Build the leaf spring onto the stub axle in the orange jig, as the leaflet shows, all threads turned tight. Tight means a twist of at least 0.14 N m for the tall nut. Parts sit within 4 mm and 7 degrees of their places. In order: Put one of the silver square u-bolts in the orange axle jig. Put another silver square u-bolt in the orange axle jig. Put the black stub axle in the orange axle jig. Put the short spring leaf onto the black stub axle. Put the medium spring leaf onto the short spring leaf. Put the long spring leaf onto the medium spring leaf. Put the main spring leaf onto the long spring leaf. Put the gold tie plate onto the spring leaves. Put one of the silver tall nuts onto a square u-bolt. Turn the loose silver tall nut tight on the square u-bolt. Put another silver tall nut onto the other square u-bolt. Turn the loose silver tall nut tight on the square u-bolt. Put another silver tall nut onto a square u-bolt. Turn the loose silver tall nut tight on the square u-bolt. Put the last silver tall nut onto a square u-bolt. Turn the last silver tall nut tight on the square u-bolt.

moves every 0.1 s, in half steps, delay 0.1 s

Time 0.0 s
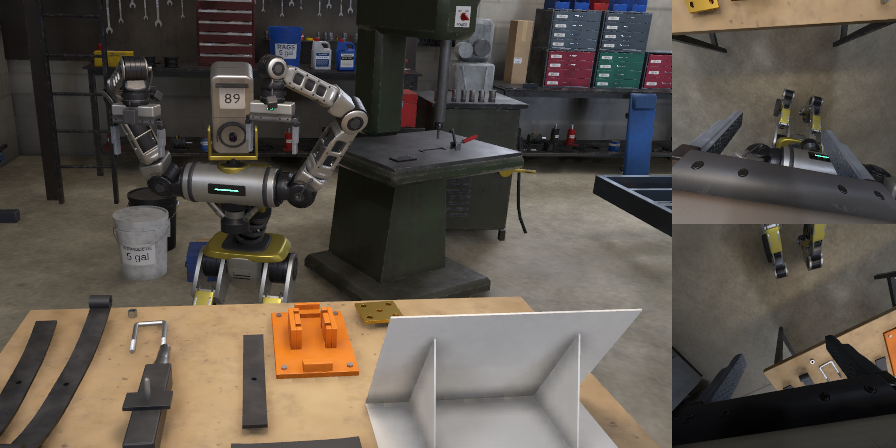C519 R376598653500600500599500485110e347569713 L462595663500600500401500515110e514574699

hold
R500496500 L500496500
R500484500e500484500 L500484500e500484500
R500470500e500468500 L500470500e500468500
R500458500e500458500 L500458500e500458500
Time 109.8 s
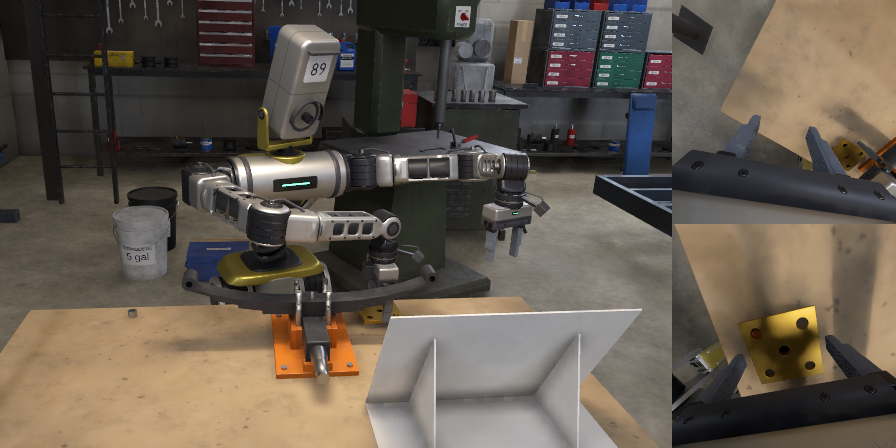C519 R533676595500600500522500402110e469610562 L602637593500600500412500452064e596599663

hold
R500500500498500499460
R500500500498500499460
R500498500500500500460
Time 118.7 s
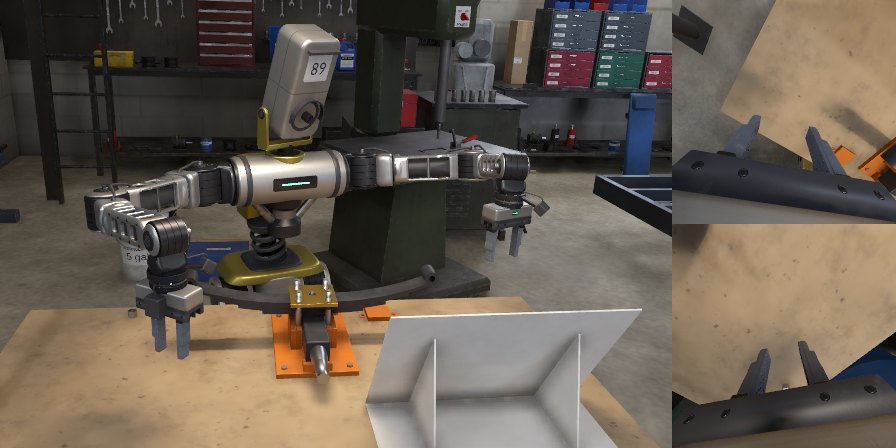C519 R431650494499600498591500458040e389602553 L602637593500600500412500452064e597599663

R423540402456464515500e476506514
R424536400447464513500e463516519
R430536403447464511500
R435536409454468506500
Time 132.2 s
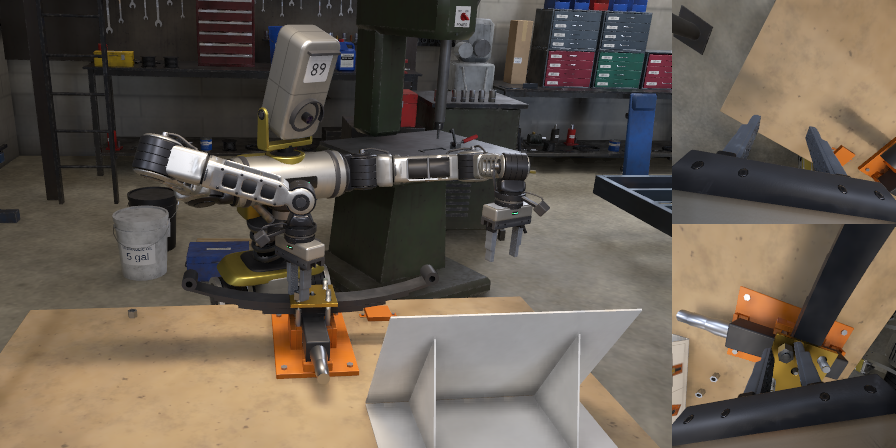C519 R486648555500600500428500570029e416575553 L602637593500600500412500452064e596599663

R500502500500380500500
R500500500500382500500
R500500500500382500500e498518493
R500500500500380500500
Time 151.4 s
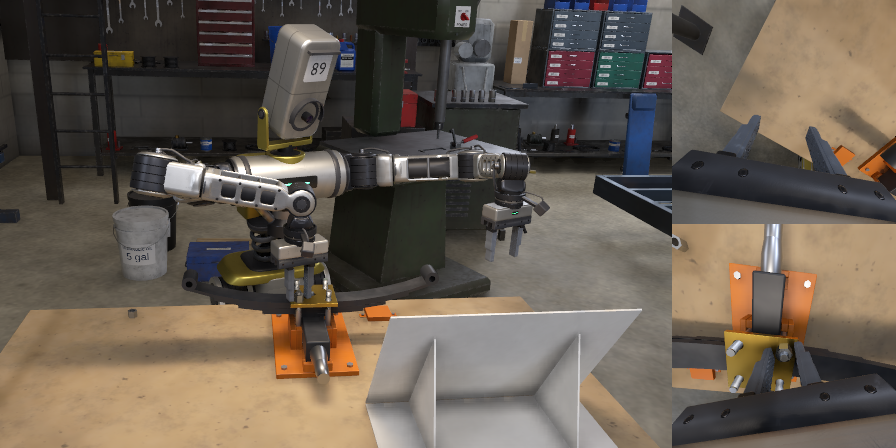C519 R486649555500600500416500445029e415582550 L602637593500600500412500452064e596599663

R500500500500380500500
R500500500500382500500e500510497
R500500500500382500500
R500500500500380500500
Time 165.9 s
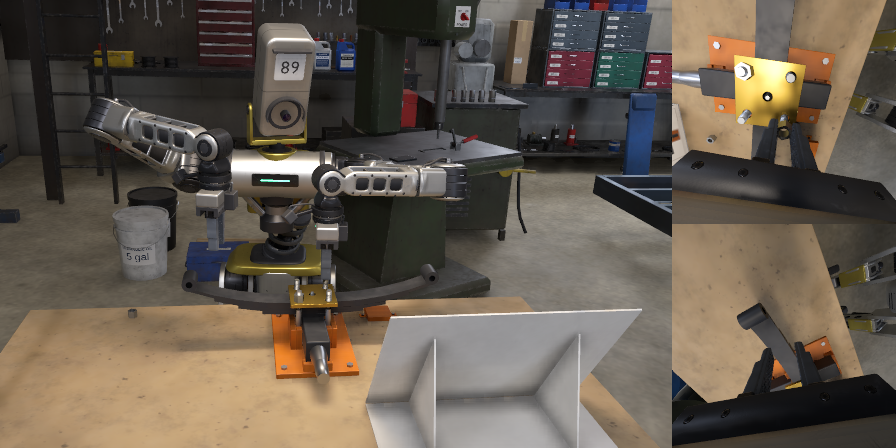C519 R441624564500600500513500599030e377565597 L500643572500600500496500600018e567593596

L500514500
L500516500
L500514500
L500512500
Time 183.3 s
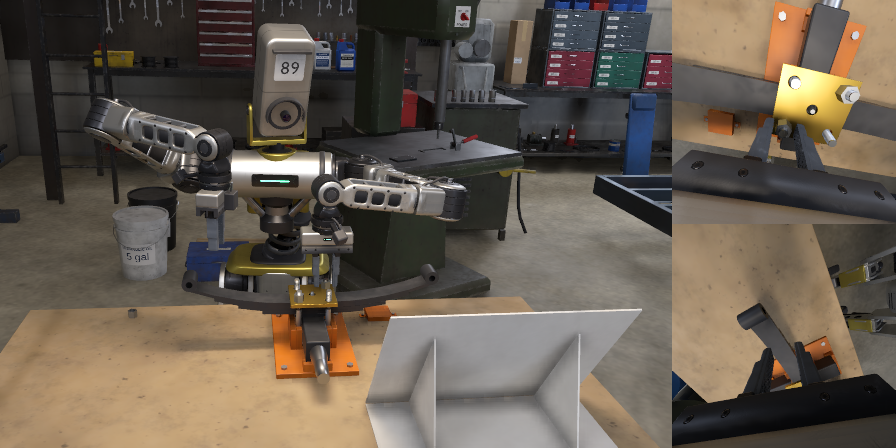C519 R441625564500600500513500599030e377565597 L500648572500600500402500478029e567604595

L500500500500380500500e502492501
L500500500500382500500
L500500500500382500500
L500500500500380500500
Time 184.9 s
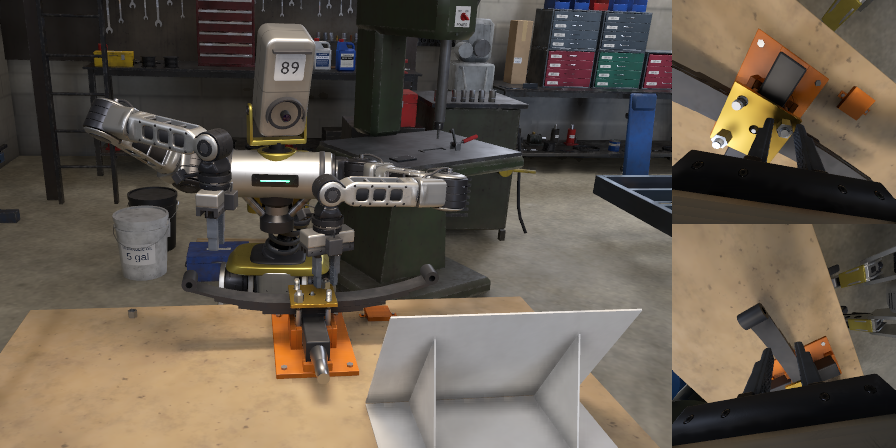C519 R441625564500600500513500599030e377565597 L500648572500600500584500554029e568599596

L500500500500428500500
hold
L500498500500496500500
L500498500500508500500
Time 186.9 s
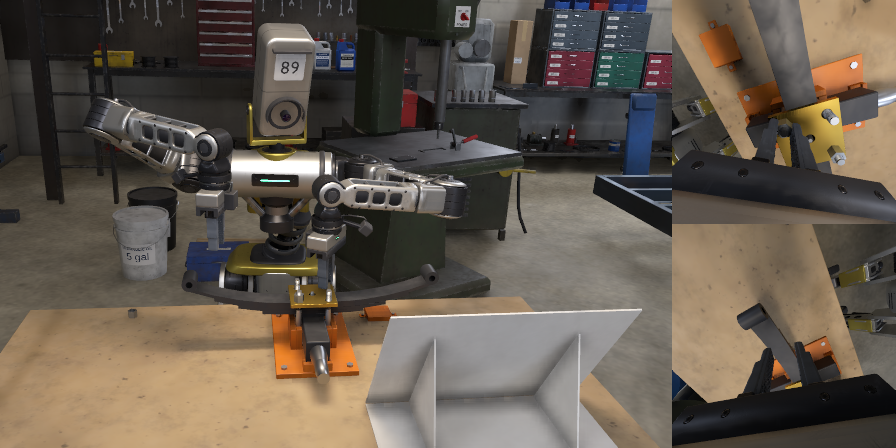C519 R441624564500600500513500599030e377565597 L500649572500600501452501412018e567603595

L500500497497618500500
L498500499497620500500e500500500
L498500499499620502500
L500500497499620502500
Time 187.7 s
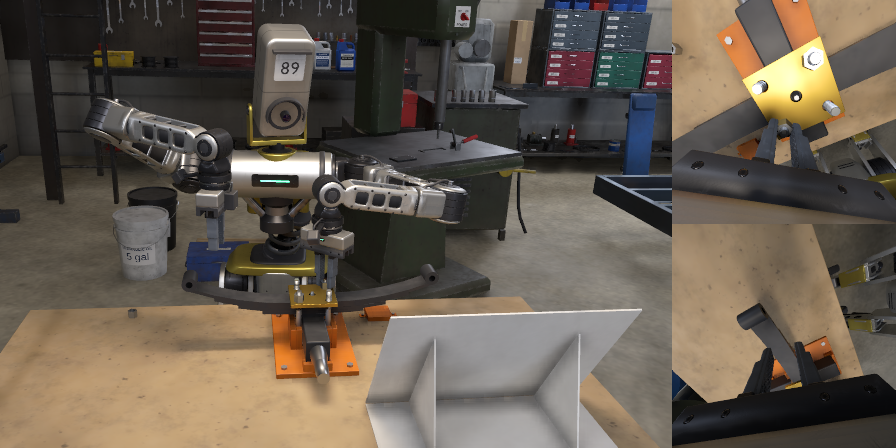C519 R441624564500600500513500599030e377565597 L500649572500600500422500562018e567606595

L501500498500572500500
hold
L500500500498504499500
hold
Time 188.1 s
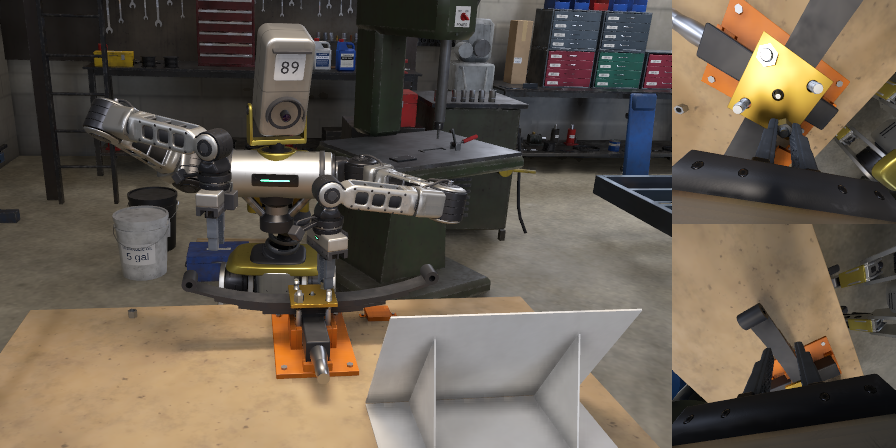C519 R441625564500600500513500599030e377565597 L500649572500600501454499589018e567605595

L500500500498500499511
hold
L500500500500492500500
L500500500500452500500
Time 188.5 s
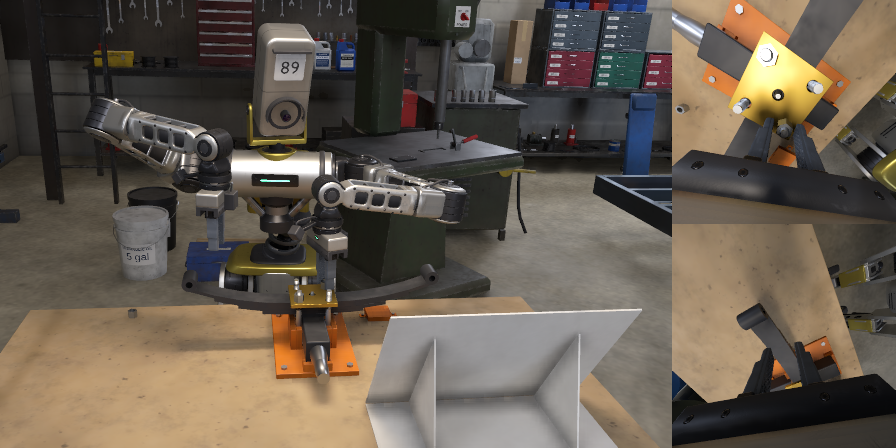C519 R441625564500600500513500599030e377565597 L500649572500600500454500589029e567605595

L500500500500408500500
L500500500498386499500
L500500500500382500500
L500500500500382500500
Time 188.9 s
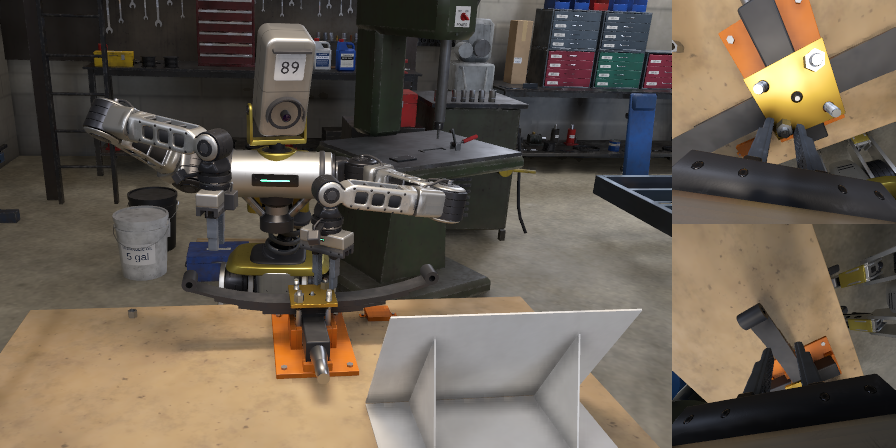C519 R441625564500600500513500599030e377565597 L500649572501600500409500542029e567605595

L500500500500380500500e503488503
L500500500500380500500
L500500500500380500500
L500500500500380500500
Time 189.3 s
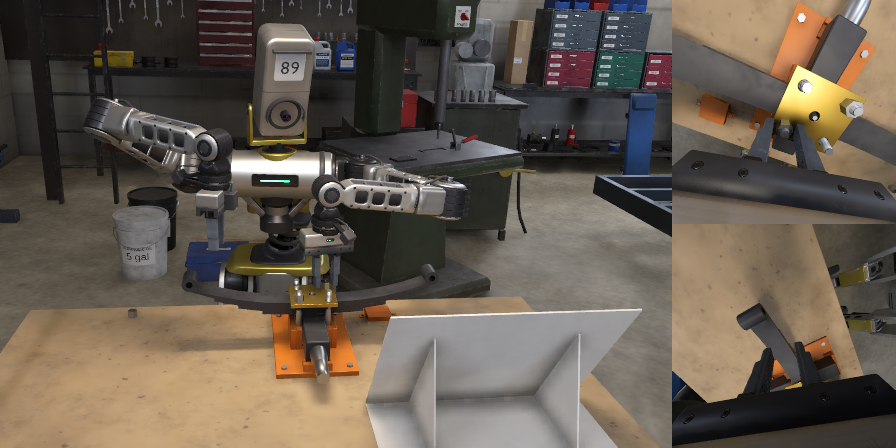C519 R441625564500600500513500599030e377565597 L500649572500600500409500458029e567603595

L500500500498382499500
L500500500498382499500
L500500500500382500500
L500500500500380500500e503488503
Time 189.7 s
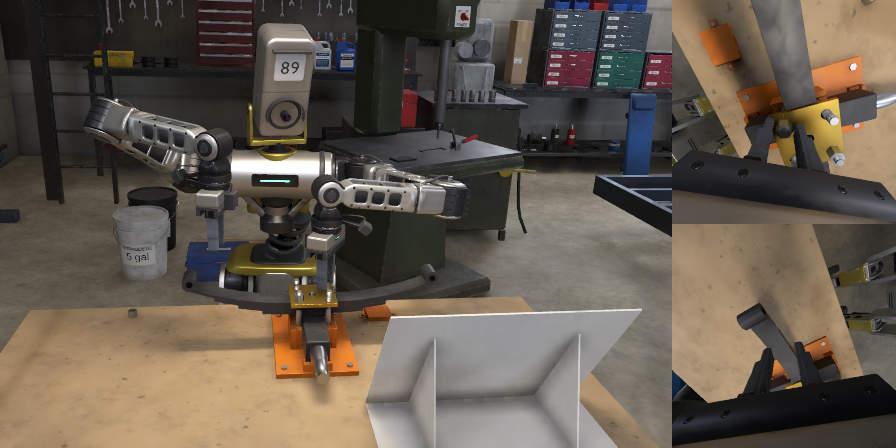C519 R441624564500600500513500599030e377565597 L500649572501600500474500403029e567603595

L501500498500380500500
L500498500500380500500
L500500500500380500500
L500500500498382499500
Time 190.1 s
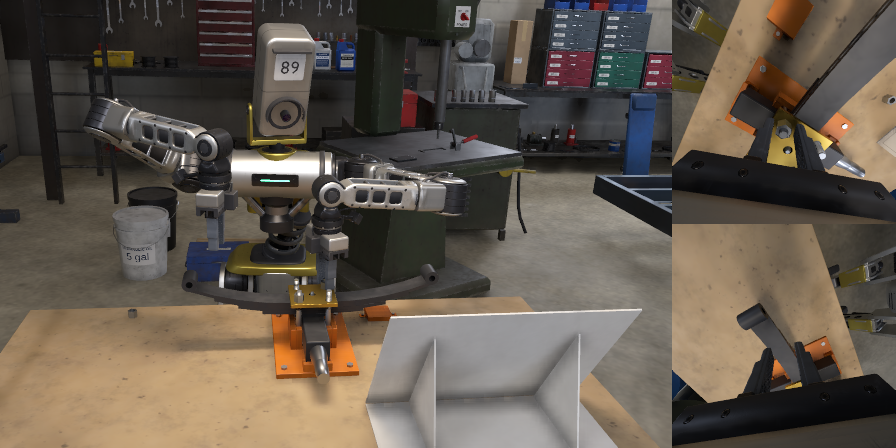C519 R441625564500600500513500599030e377565597 L500649572500600501558500418029e568601595

L500500500498382499500
L500500500500382500500e499486502
L500500500500380500500
L500500500500380500500
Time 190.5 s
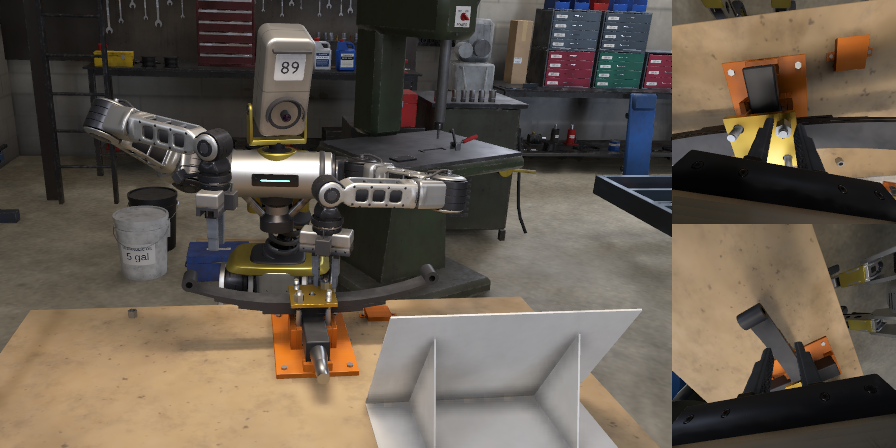C519 R441625564500600500513500599030e377565597 L500649572500600500600500491029e568600595

L500500500500382500500
L500500500500382500500
L500500500500388500471
L500500500500428500500
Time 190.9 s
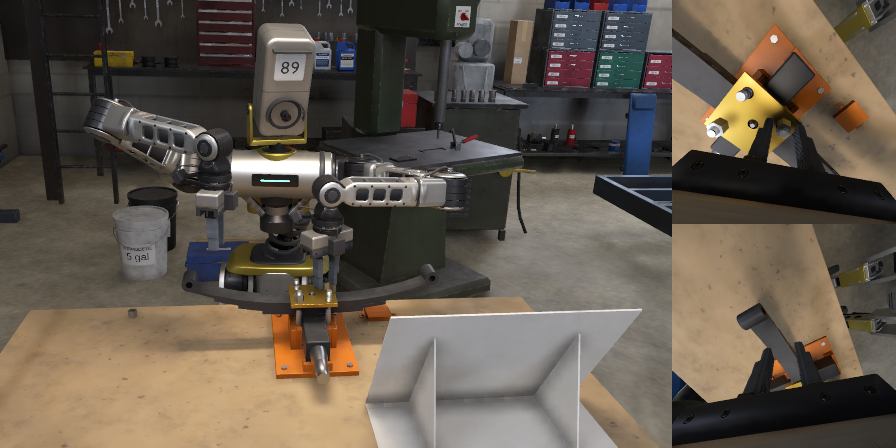C519 R441625564500600500513500599030e377565597 L500649572500600500571500570029e568598596

hold
L500500500500496500500
L500500500500508500500
L500500500500546500500
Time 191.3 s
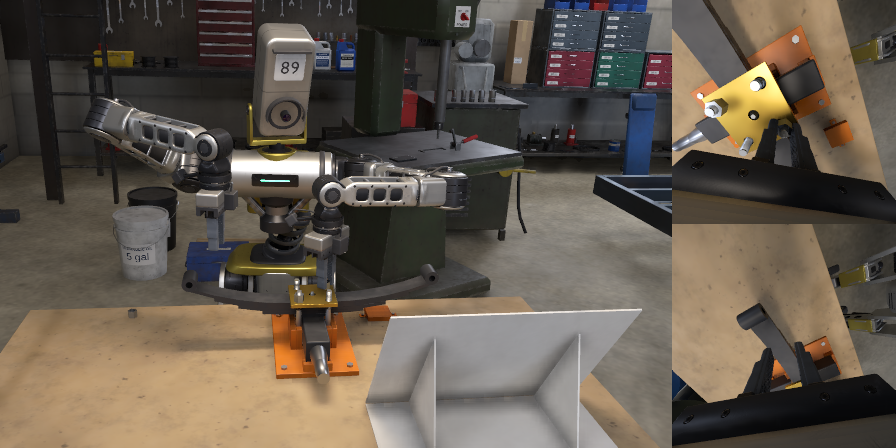C519 R441624564500600500513500599030e377565597 L500649572500600500555500584018e568598596

L500500500500590500500e498502499
L500500500500612500500
L500500500500614500500
L502500501499614502500
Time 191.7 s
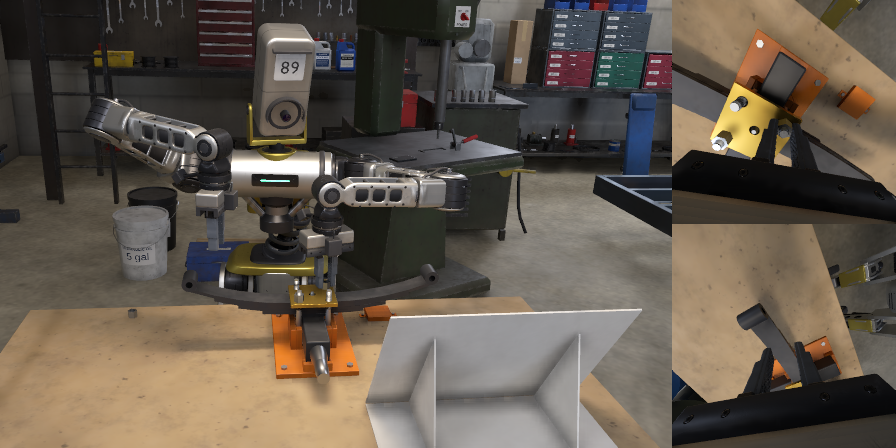C519 R441625564500600500513500599030e377565597 L500649572500600501594500534018e567599596

L502500501497616500500
L500500500498616499500e498500499
L500500500500616500500
L502500501500616500500
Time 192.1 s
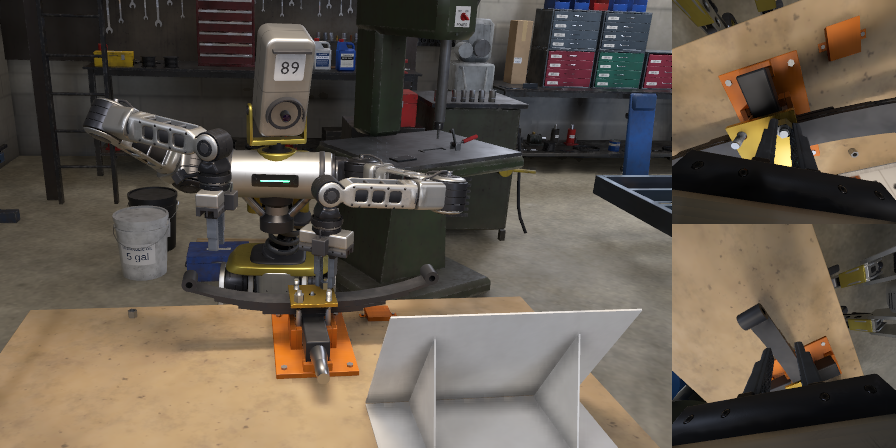C519 R441625564500600500513500599030e377565597 L500649572500600500588500453018e567600595

L502500501500616500500
L502500501498616499500
L502500501498614499500
L503500500498614499500e500500500
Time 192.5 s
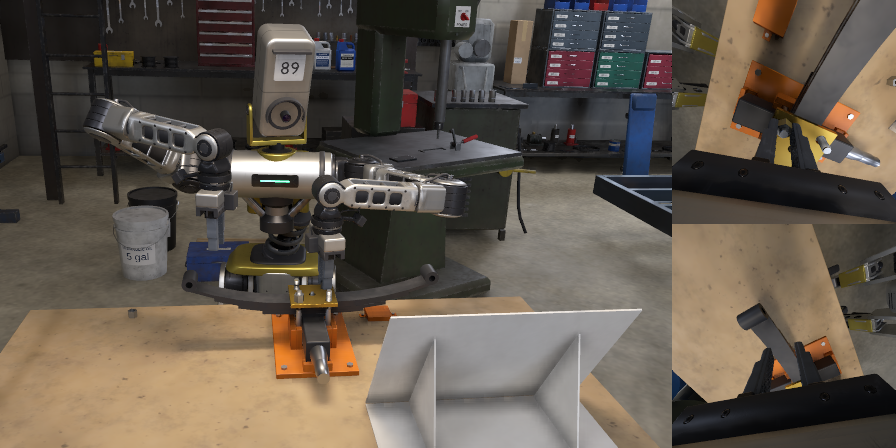C519 R441625564500600500513500599030e377565597 L500649572500600500523500403018e567602595

L501500498500616500500
L501500498498616499500
L501500498498616499500
L501500498498616499500
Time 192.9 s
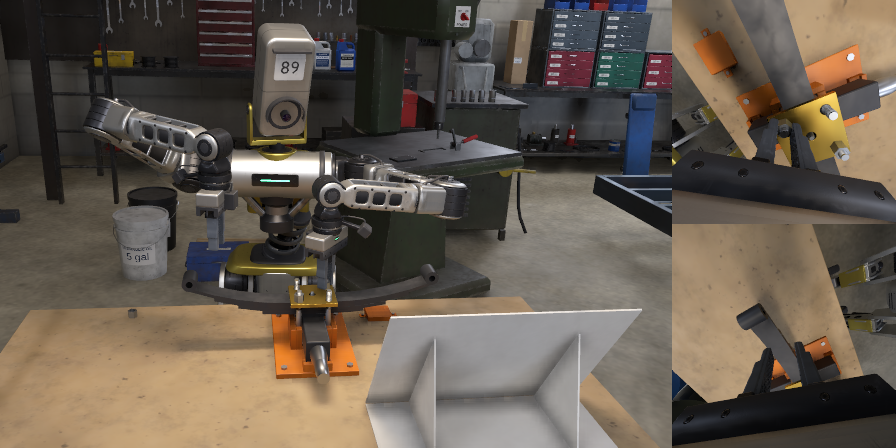C519 R441624564500600500513500599030e377565597 L500649572500600500444500417018e568603595

L501500498500610500500
L501500498500572500500
hold
L500500500500486500500
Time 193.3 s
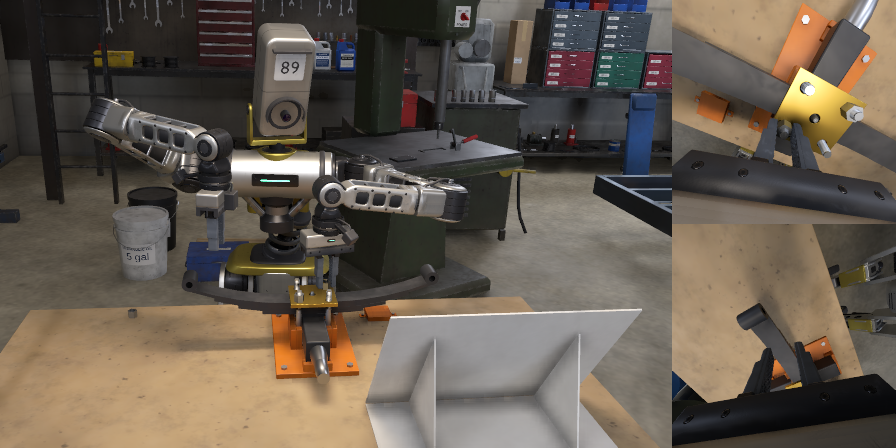C519 R441625564500600500513500599030e377565597 L500649572500600500406500465020e567605595

hold
hold
hold
hold
R476506501 L500500500500500500511
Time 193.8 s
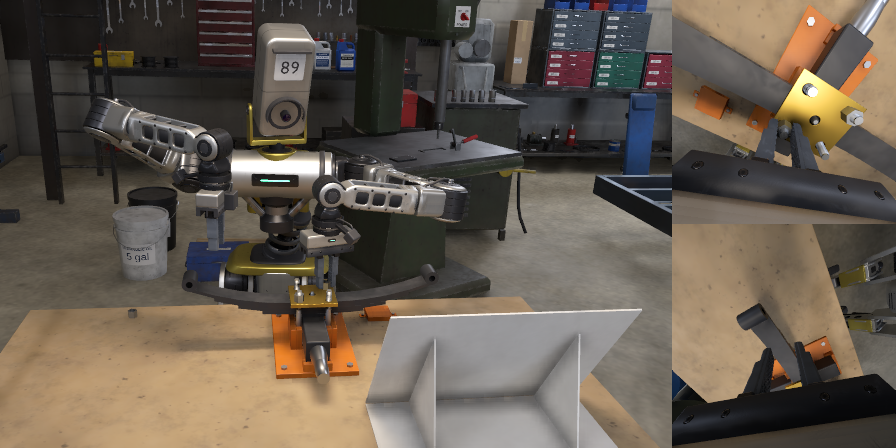C519 R441625564500600500513500599030e377565597 L500649572500600500409500458019e567605595

R449512502 L500496500
R419516503 L499476502
R401520503 L500452500
R390524504 L504424495500494500500
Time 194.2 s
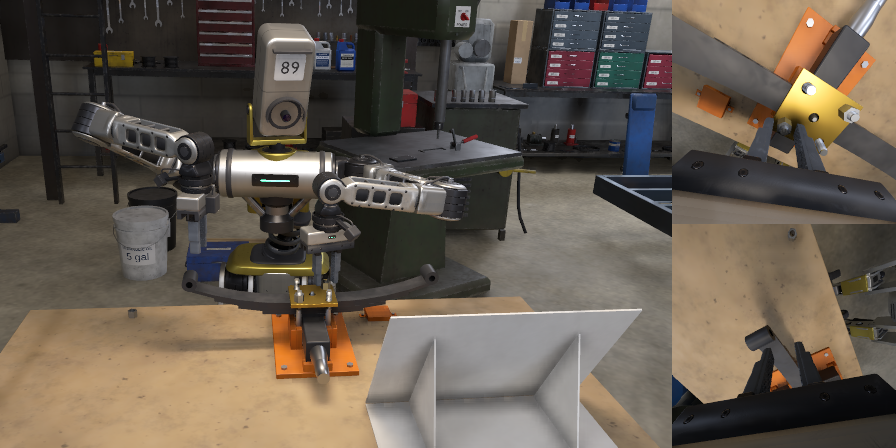C519 R429627565500600500513500599030e369568601 L500646572500600500409500458030e567604595

R385526503 L510406488500486500500e495434506
R390526504 L527414471500464500500e503422518
R400526505 L544442453500442500510e511440525
R428528502 L557494441500426500500e516482518
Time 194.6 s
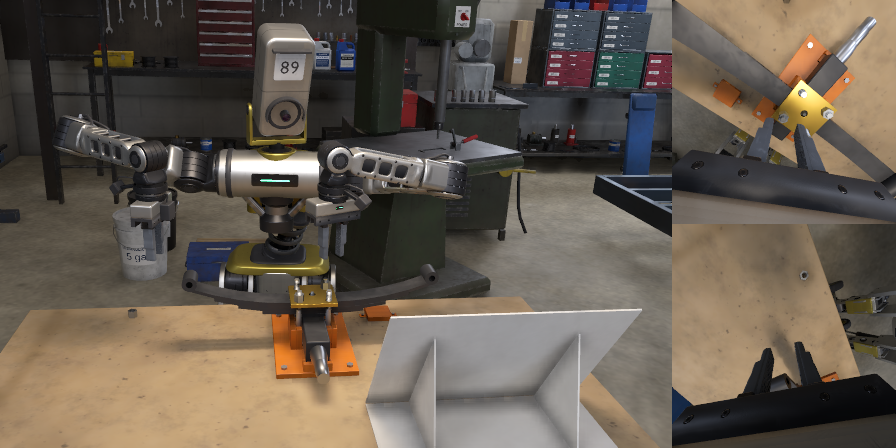C519 R405633566500600500513500599030e353578612 L504628567500600500419500441030e567592597

R456528500 L562540435500418500500
R482518500 L565568432500414500500
R494506501 L565574432500414500500
L563574433498416499500
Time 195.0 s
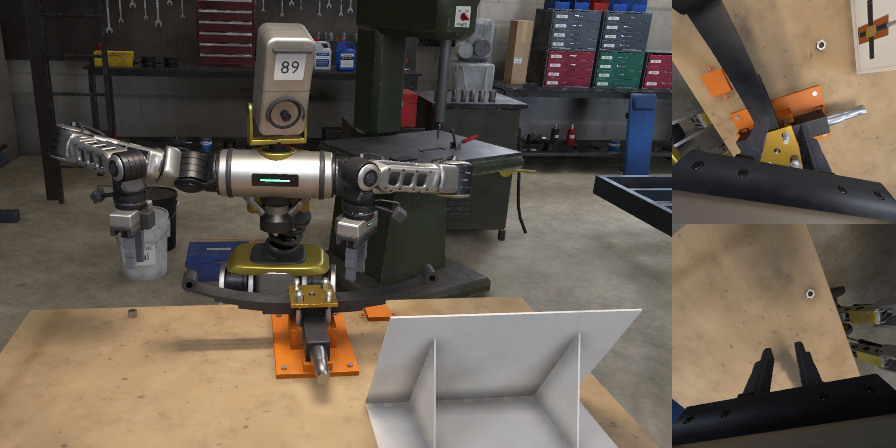C519 R397637566500600500513500599030e347583618 L517637553499600501467500406040e571592600

L563576433498416499500
L563576433498416499500
L563576433498416499500
L558574436498420499500e486522486
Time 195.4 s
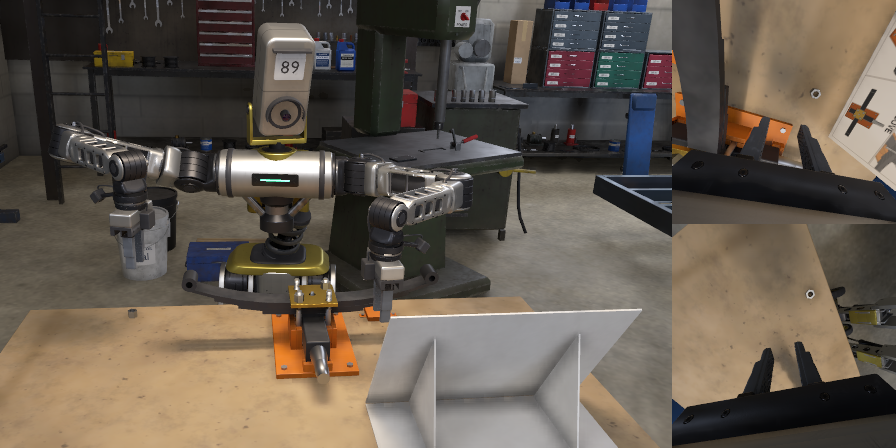C519 R397637566500600500513500599030e347583618 L531652539500600501528501404040e572599599

L553570443498430499500
L537558458498450499500
L522544474498468499500
L507524488
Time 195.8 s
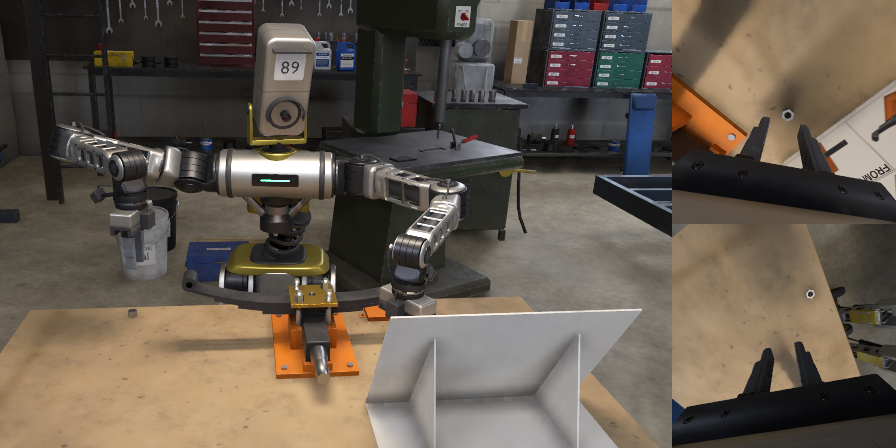C519 R397637566500600500513500599030e347583618 L541666529500600501567500426040e568604596

L501508496499496502500
hold
hold
L500526503500500500492
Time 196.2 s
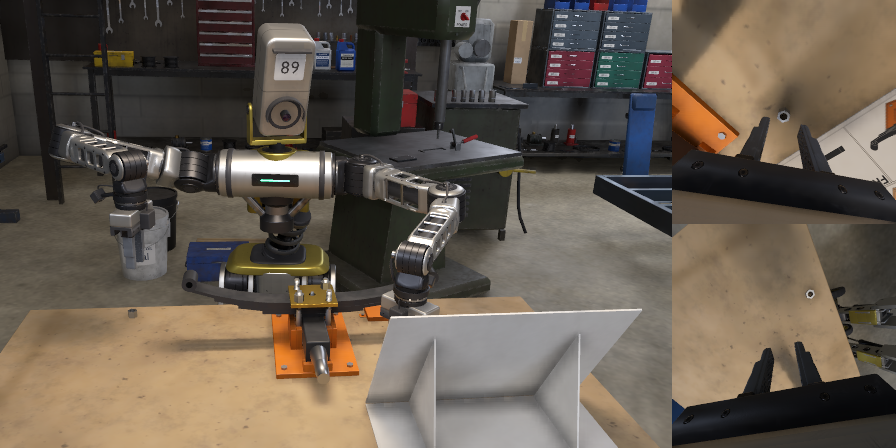C519 R397637566500600500513500599030e347583618 L541668528500600500571500429040e567606595

L502552504498498499500
L503558503
L502542501
L499522502
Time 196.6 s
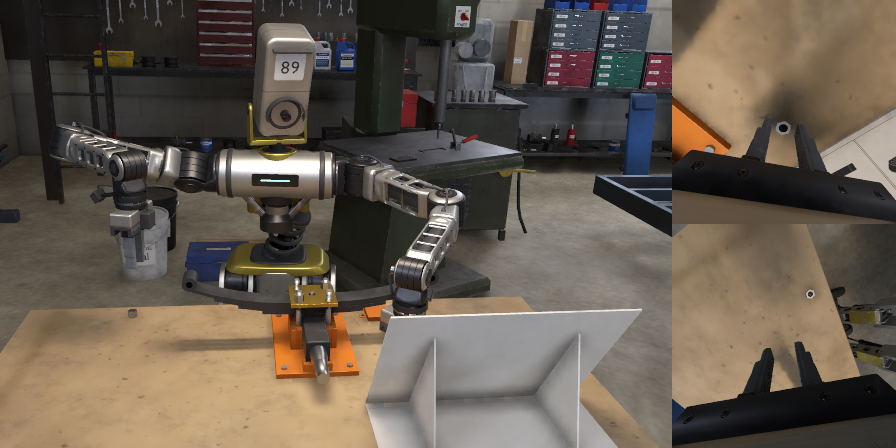C519 R397637566500600500513500599030e347583618 L542677529500600500571500430032e568609595

L498508499
hold
L500500500500500500468
hold
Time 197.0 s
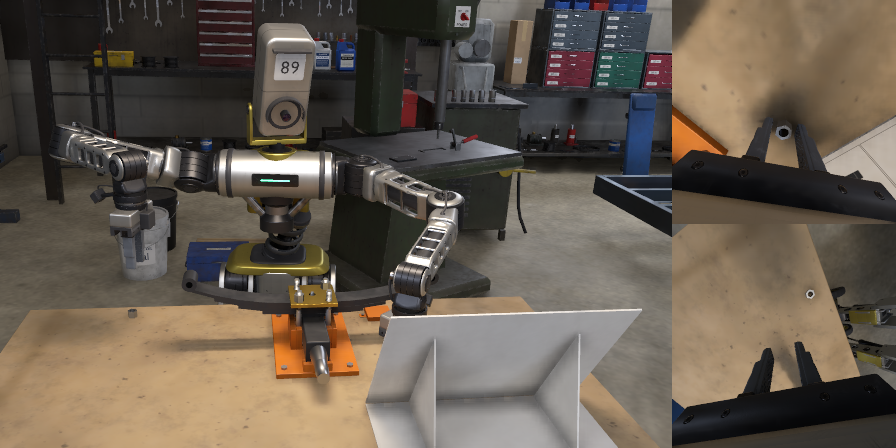C519 R397637566500600500513500599030e347583618 L542679528500600500571499430032e567611595

hold
hold
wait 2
L497476500500498500500
L489452501500492500500
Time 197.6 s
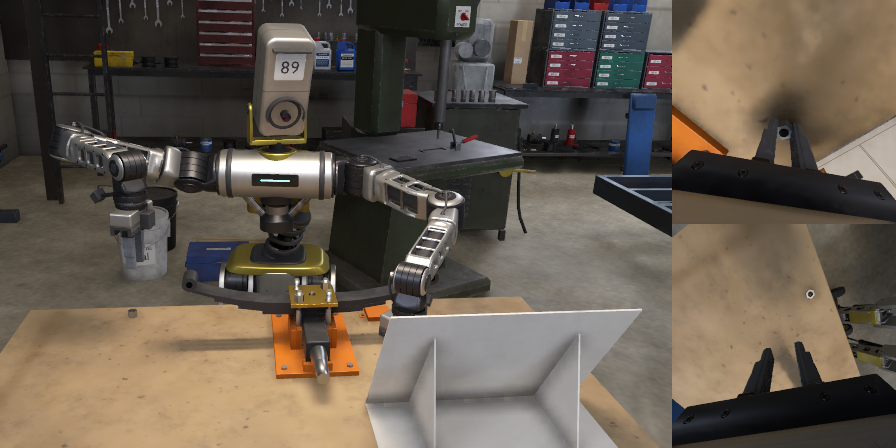C519 R397637566500600500513500599030e347583618 L542679529500600500571500430018e567611595

L463432503500474500500
L440426507502456501500
L419426510502442501500
L407432511500434500500
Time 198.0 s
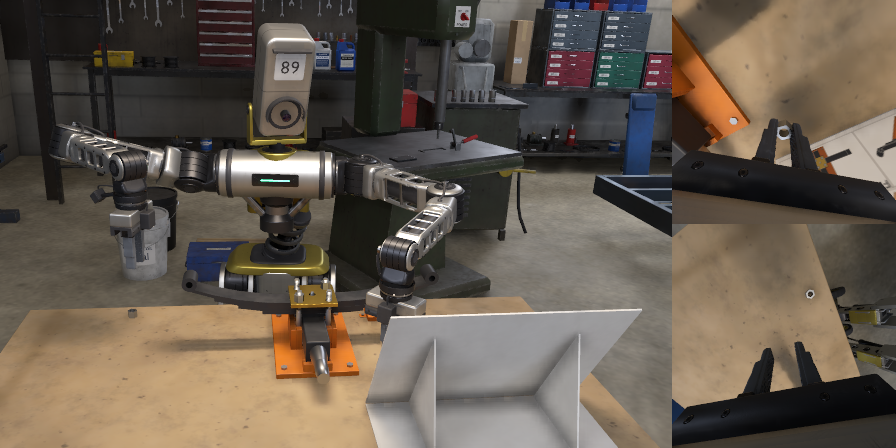C519 R397637566500600500513500599030e347583618 L533664530500600500586500448018e566605594

L405438514500430500500
L407444518500428500500
L413446526502428501500
L421446536502428501500e469464487
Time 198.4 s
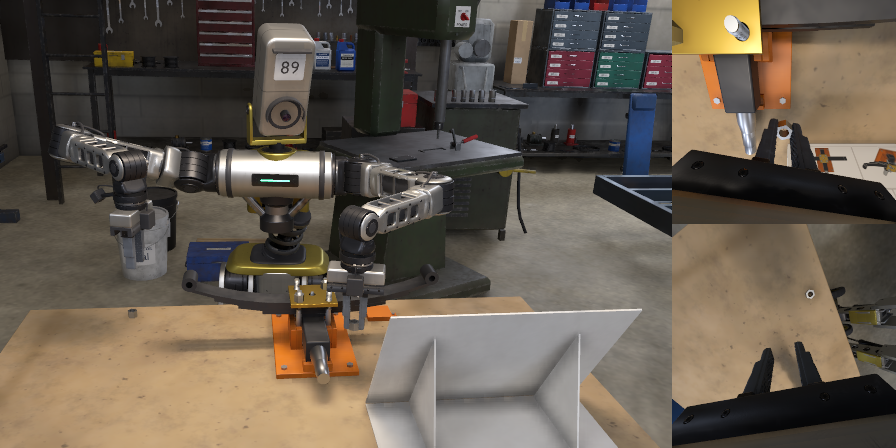C519 R397637566500600500513500599030e347583618 L513651533500600499600500497018e559599590

L429446548500428500500e478460495
L434446557500428500500e484460500
L442444566502428501500
L449446574502428501500
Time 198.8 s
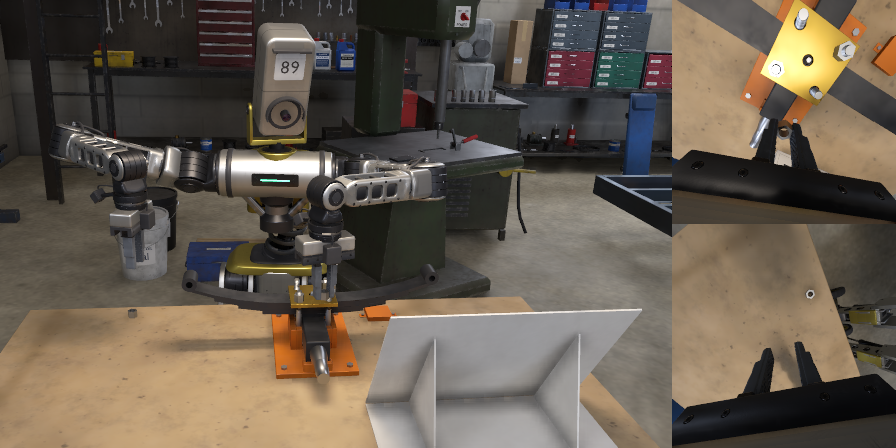C519 R397637566500600500513500599030e347583618 L498640544500600499588500547018e554591588

L455450582502428501500
L458458588502428501500
L462482583502432501500
L467508574502440501500
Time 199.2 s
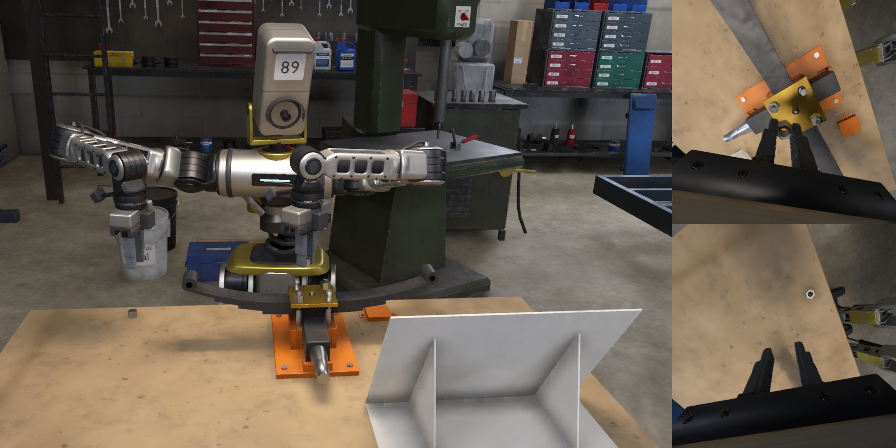C519 R397637566500600500513500599030e347583618 L488630561500600499553501585018e554583590

L477530549503460500500
L489538522502480501500
L498528506500492500500
hold
